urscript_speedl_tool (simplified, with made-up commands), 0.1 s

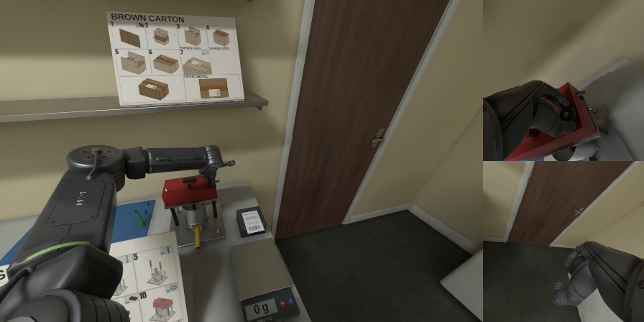R 453 280 156, 0 100 0, 50 0 87, 17, tips 14 19 90, 14 60 91, 5 37 63, -9 34 55, -18 33 50. L -134 462 579, -1 100 0, 43 1 -90, 24, tips 13 -20 105, 20 -57 106, 5 -57 105, -8 -34 55, -18 -33 50. Base. Head 30 31. Camera 714, 0 52 85, 100 0 0

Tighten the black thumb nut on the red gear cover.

right: speedl(in_tool([0.000, 0.000, 0.000, 0.00, 0.00, 0.00]), a=5)
right: rq_move(203)
right: set_thumb([0.000, 0.000, 0.000])
right: set_index([0.000, 0.000, 0.000])
right: set_middle([0.000, 0.000, 0.000])
right: set_ring([0.000, 0.000, 0.000])
right: set_little([0.000, 0.000, 0.000])
left: speedl(in_tool([-0.003, 0.002, 0.001, 0.03, 0.01, 1.01]), a=5)
left: rq_move(236)
left: set_thumb([0.007, -0.049, -0.027])
left: set_index([-0.006, 0.023, -0.011])
left: set_middle([0.000, 0.023, -0.015])
left: set_ring([0.000, 0.000, 0.000])
left: set_little([0.000, 0.000, 0.000])
set_base([0.000, 0.000, 0.00])
set_head([0.00, 0.00])
